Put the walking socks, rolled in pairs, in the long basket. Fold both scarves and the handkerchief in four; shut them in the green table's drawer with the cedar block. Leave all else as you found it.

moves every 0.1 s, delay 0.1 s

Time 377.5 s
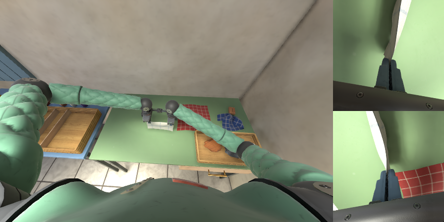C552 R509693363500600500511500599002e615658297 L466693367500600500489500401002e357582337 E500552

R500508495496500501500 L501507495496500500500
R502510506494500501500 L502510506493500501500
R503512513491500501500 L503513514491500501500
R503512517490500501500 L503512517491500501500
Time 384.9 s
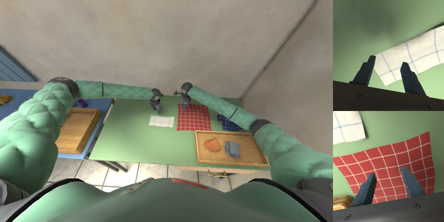C553 R539690407500600500511500599049e630631318 L480700401500600500574500433050e379589348 E500552

R513493501 L508500491500484500500e508508501
R513493500 L508500491500484500504e508510501
R513493501 L509500490500484500500e508510501
R513493501 L509501489500484500505
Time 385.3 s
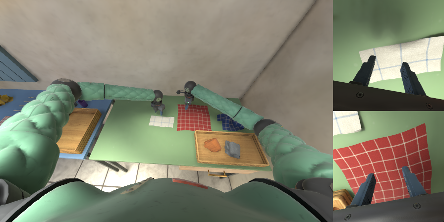C553 R544688408499600500511500599052e634629317 L483701397500600500588500453054e380591348 E500552

R513494501 L510501489500484500500
R514495500500500500503 L510501489501484500500
R512495500 L509501489501486500500
R510495499 L508501490500487500500
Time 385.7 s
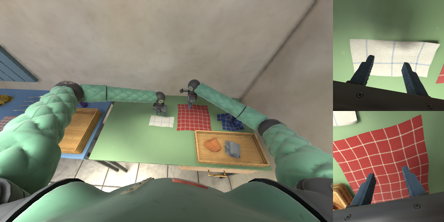C553 R550686409499600500511500599055e637627315 L488702393500600500597501475055e381595348 E500552

R507496499 L506500492500490500500
R505498499 L504500493500493499500
R502498499 L502500496500496499500
hold
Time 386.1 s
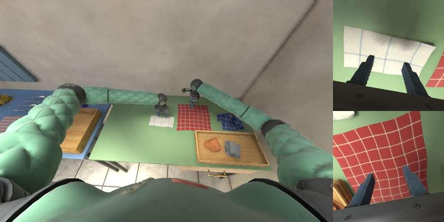C553 R553685409499600500511500599055e639626315 L490702390500600500599500488055e382597347 E500552

hold
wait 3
R499498500 L498499499
Le506499503
hold
